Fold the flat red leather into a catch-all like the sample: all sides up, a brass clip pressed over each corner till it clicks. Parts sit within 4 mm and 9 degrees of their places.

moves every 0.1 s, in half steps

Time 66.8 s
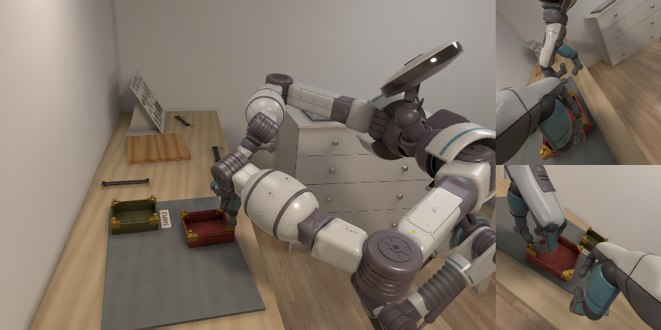C523 R491669570502600499405502470013t524535633i526582635m509554592e535604693 L492670532499600501519502402000t524458633i527431636m509445583e578637434

hold
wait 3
L500502500
hold
hold
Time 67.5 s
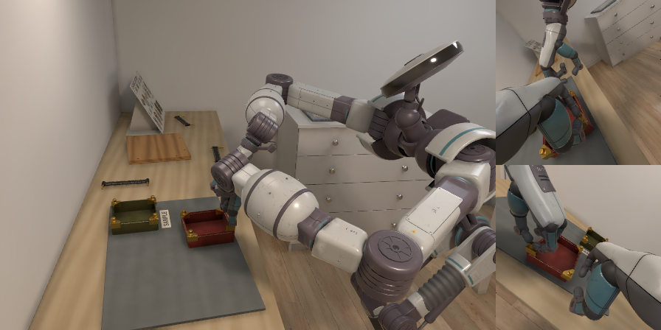C523 R491669570502600499405502470013t524535633i526582635m509554592e535604693 L492670532499600501519501402000t524458633i527431635m509445583e578637434

L499500498498496493500i501504498
L499498498494492486500i501503498
L498498499495494488500
L499502502
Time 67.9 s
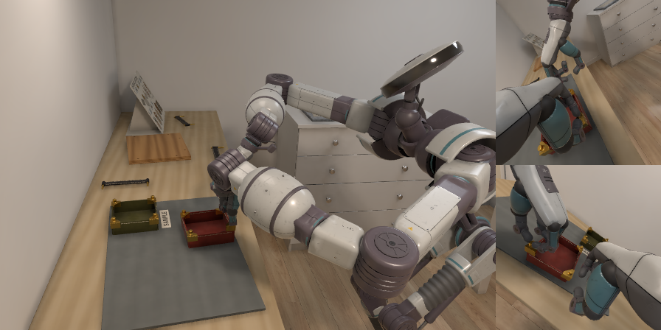C523 R491669570502600499405502470013t524535633i526582635m509554592e535604693 L492669531505600499523498403000t524458633i528432635m509445583e576636435

Li500503499m500501501
hold
hold
hold
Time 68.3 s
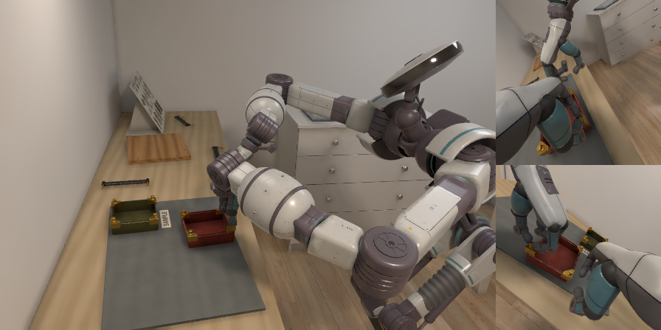C523 R491669569502600499405502470013t524535633i526582635m509554592e535604693 L492670531506600499523498403000t524458634i527432636m509446584e576636435

L499496502496500499500
L501492504494500498500
L501494504494500498500
L501500502
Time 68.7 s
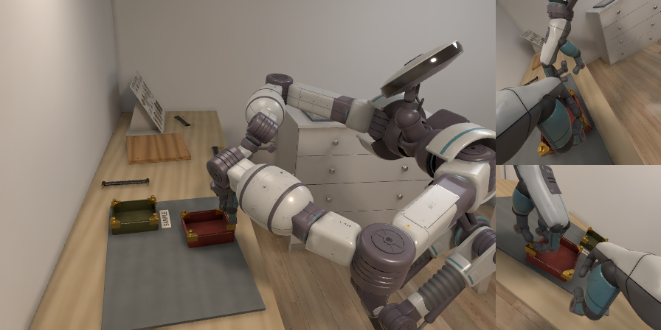C523 R491669570502600499405502470013t524535633i526582635m509554592e535604693 L492669532506600496523495403000t524458634i527432636m509446584e575634436

L500502500
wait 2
L500500500
hold
L500502500
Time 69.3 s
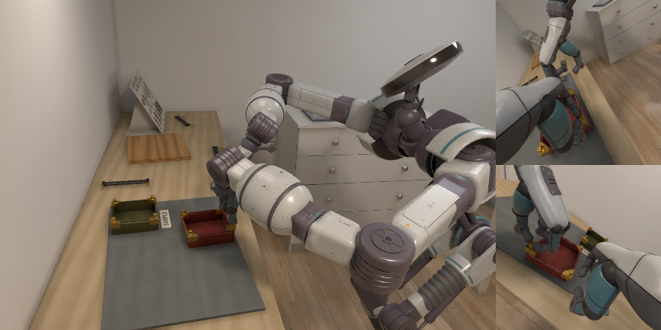C523 R491669570502600499405502470013t524535633i526582635m509554592e535604693 L492669532507600496523494403000t524458634i527432636m509446584e575634436

hold
L500506500
L500506500
L500508500
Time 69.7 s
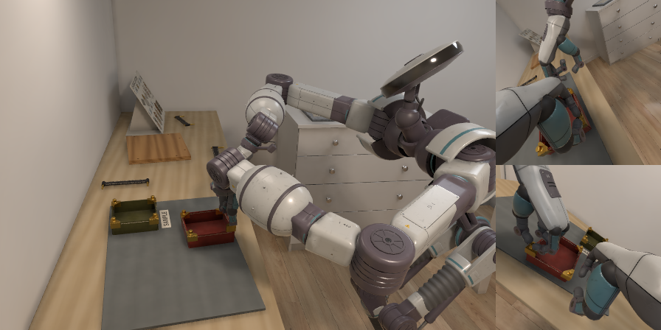C523 R491669570502600499405502470013t524535633i526582635m509554592e535604693 L492670532507600496523494403000t524458634i527432636m509446584e575635436

L498508499
hold
L500502500
Le501492496
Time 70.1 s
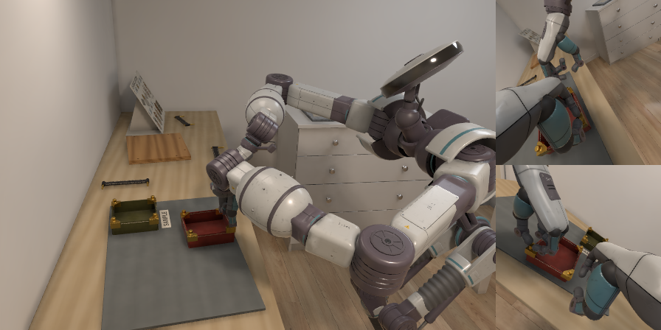C523 R491669570502600499405502470013t524535633i526582635m509554592e535604693 L492671532507600496523494403000t524458634i527432636m509446584e575635436

hold
hold
L498506499
L498514499502500499500
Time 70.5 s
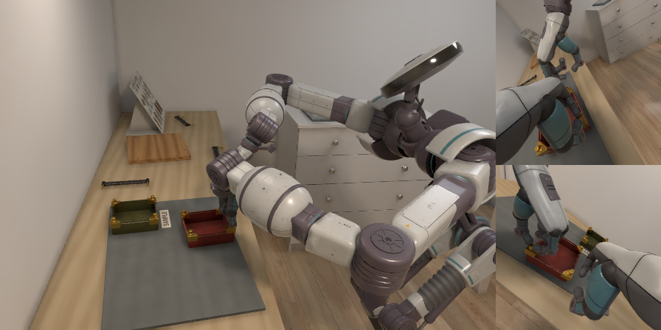C523 R491668570502600499405502470013t524535633i526582635m509554592e535604693 L492672532507600496523494403000t524458634i527432636m509446584e575635436

L498522499
L501526498
L501530498
L502540499
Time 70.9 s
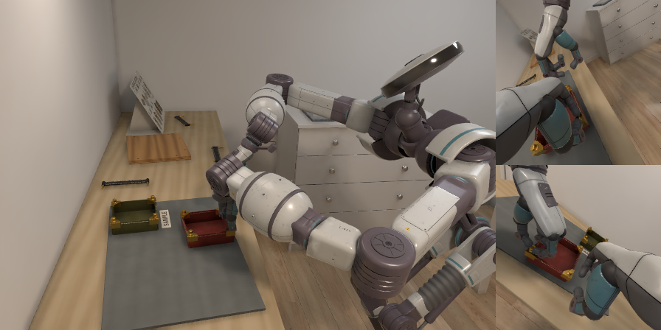C523 R492668570502600499405502470013t524535633i526582635m509554592e535604693 L492675532507600497523495403000t524458632i527431636m509446584e575637436

L502548499i501505498m500499499
L502550499t501496500i501504499m500499498
L505546495
L505542495
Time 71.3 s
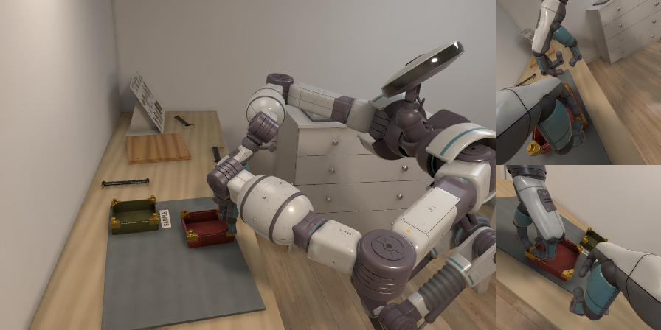C523 R492668570502600499405502470013t524535633i526582635m509554592e535604693 L492677532506600497523496403001t524460632i528432632m509445582e576639436

L503526497m500500501
L502510499e501494498
L501498498m500501502
L501488498
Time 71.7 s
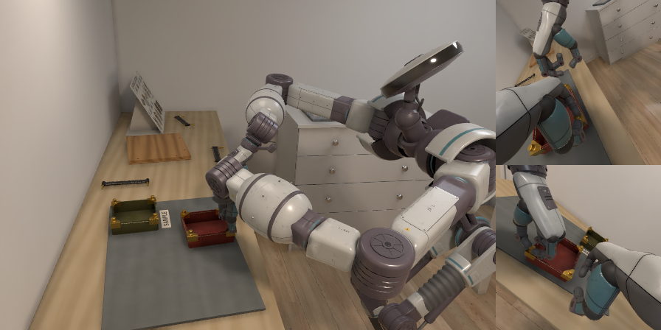C523 R491669570502600499405502470013t524535633i526582635m509554592e535604693 L492676532507600497523495403001t524459634i528432635m509445583e576637436

L501486498
L500486500t501494498i501505498m500500499
hold
Lt501493497i501507497m500499497
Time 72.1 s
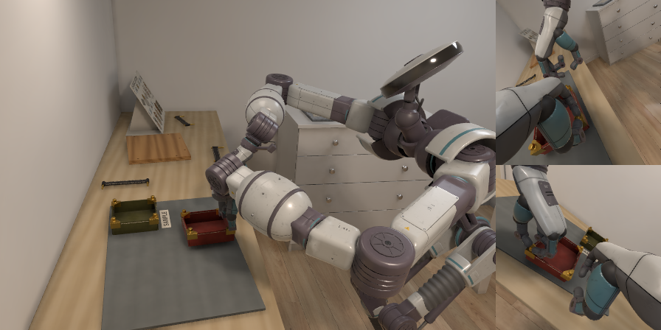C523 R491669570502600499405502470013t524535633i526582635m509554592e535604693 L492674532507600497523495403000t524459634i528431636m509445583e575637436

hold
hold
Lm500499498
hold
L502498501
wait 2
L501498498
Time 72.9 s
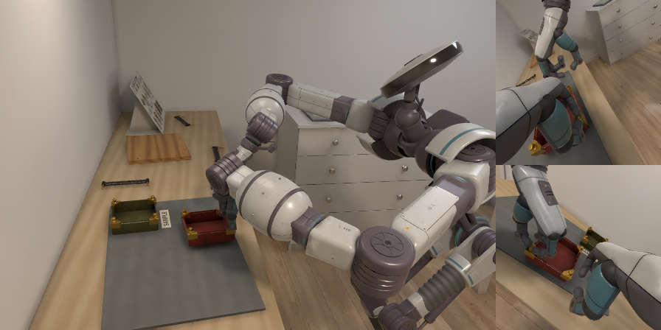C523 R491669570502600499405502470013t524535633i526582635m509554592e535604693 L492674532507600497523495403001t524459634i528432636m509444579e575636436

hold
hold
hold
L502508499505500504500
L503514497510500507500t501495498i501505497m500500499
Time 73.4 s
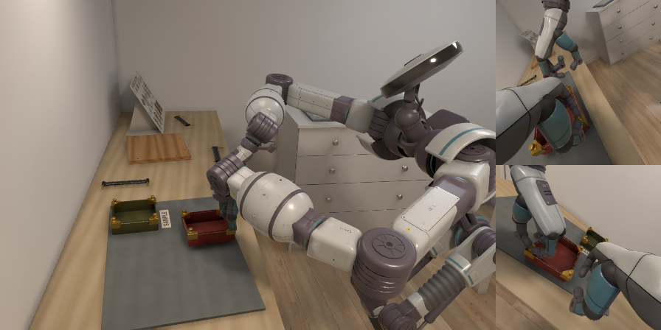C523 R491669570502600499405502470013t524535633i526582635m509554592e535604693 L492675532506600499523497403001t524459634i528432636m509444579e576637435

L504512495509500507500t500498499i500502499m500500499
Lt500501500i500499500m500500501
Lm500500501
Lt500501500i500499500
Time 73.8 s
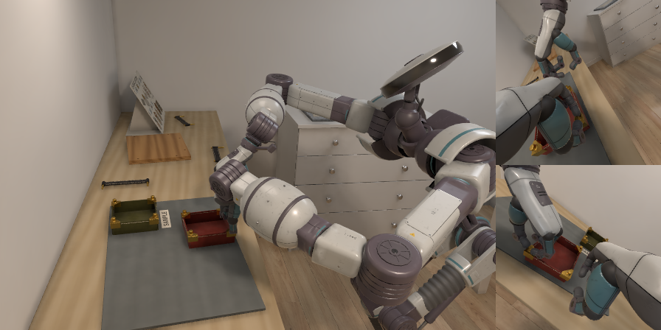C523 R491669570502600499405502470013t524535633i526582635m509554592e535604693 L492676531503600501523501403003t523460634i528430636m509444580e579639434

Lt500501500i500499500
Lt500503500i499497500
Lt501506499i499492499m500501504
Lt501508500i499489499m500502508
Lt501505499m500502509
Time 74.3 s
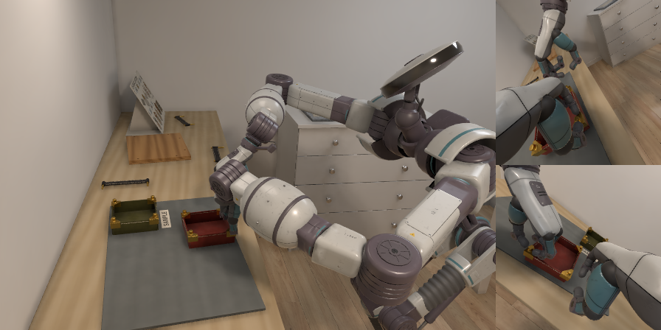C523 R491669570502600499405502470013t524535633i526582635m509554592e535604693 L493676531503600501523501403011t524466634i527423635m509445583e578639434

Lt500501500i499495500m500500507
Lt500498499m500500505
Lm500500504
Lt500498500
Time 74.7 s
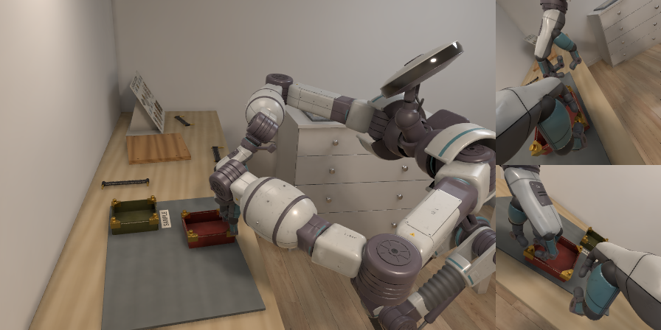C523 R491669570502600499405502470013t524535633i526582635m509554592e535604693 L493676531503600501523501403014t524466633i526418635m509446591e578639434

hold
hold
R500492506 L501482498500488500500
R499482516t500498500i499503500 L503464497499476502500t500503500i499498500
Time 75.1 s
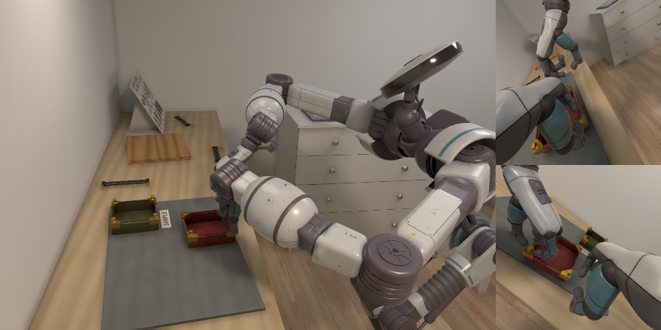C523 R491668570502600499405502470013t524535633i526582635m509554592e535604693 L492674531503600501528500404012t524465633i526418635m509446593e579639433

R499470525t500494500i499506500 L515446484499464502500t500506500i499494500e531464463
R501464532t500490501i499509500 L530440469499456502500t500509500i499491500e548456449
R501460534t499489503i498510503 L538438453499450502500t500511503i498489503
R502460536t496489509i497511509 L544440448499446502500t497511509i498490508
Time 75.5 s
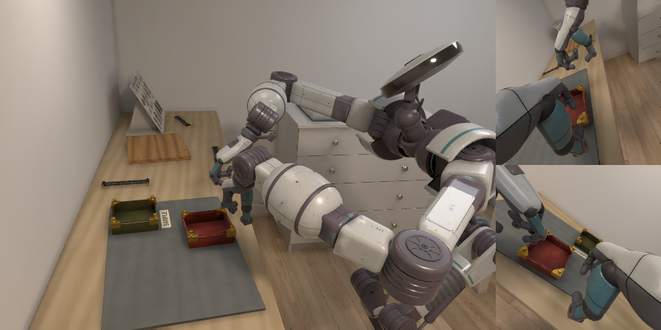C523 R491660577502600499405502470028t524524635i524592637m509554592e540602698 L499662524502600501556500417028t524475635i524408637m509446593e588631424

R500458537t497490514i497510514 L545444444500444500500t496511514i497491513
R499458539t498491515i498510516e531484530 L545446444500446500500t498509515i498493515
R498464537t501489511i499506510 L544454448498450499500t502511511i499489511
R499468533t502490506i500510505 L538460453498456499500t502510506e553464467
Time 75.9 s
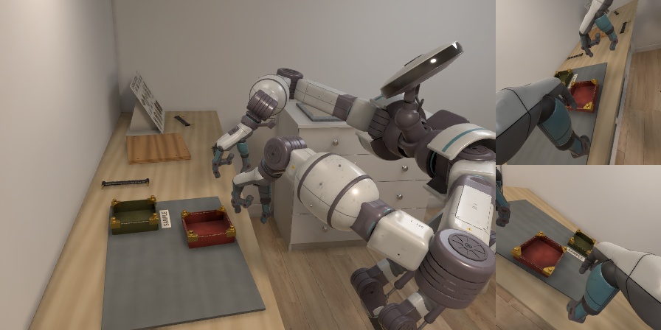C523 R491653584502600499405502470048t522511652i521604654m509554592e546600704 L508652514501600501583500444048t522489652i522395654m509446593e601624415

R499476527t502490502i500511501 L532472461498464499500t502512503i500488502
R500484521t500488501i500513501 L523480471498474499500t502511501i500489501
R501496513t499487500i500512500 L513492485t502512500i500487500
Rt498487500i500511499 L502496494500496500500t498512499i500489499
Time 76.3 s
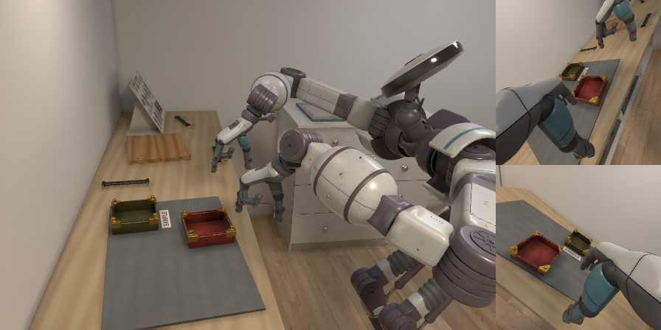C523 R491650588502600499405502470070t522496653i521621655m509554592e549600708 L512648509500600501590500457069t524503653i521380655m509446593e608620411

Rt499488499i500510498 Lt497512498i500490498
Rt500492498 Lt497509498i500493498
Ri500504499 Lt499505499
hold
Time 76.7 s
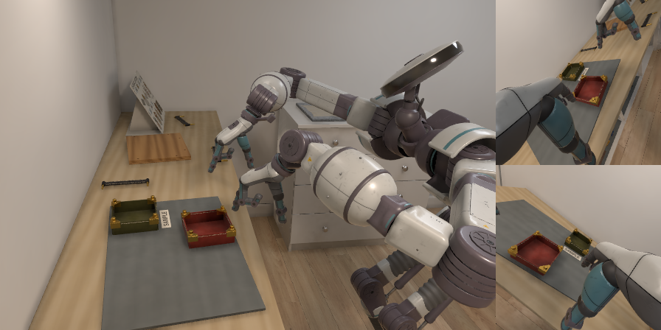C523 R491650588502600499405502470084t522487652i521629653m509554592e549600708 L512648509500600501590500457084t521514652i521371653m509446593e608620411

Rt500499500 Li500499500
hold
hold
hold
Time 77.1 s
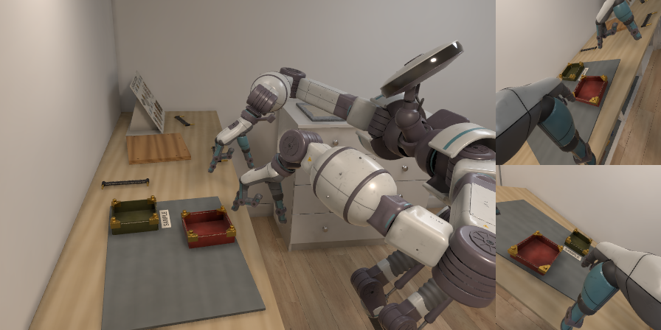C523 R491650588502600499405502470085t521486652i521629653m509554592e549600708 L512648509500600501590500457085t521514652i521370653m509446593e608620411

hold
hold
hold
hold
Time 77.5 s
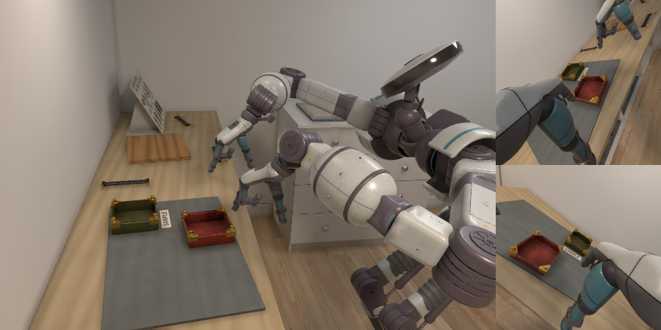C523 R491650588502600499405502470085t521486652i521629653m509554592e549600708 L512648509500600501590500457085t521514652i521370653m509446593e608620411

hold
hold
hold
hold
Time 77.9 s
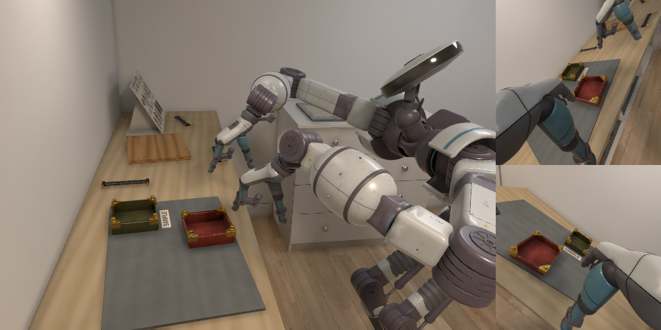C523 R491650588502600499405502470085t521486652i521629653m509554592e549600708 L512648509500600501590500457085t521514652i521370653m509446593e608620411

done
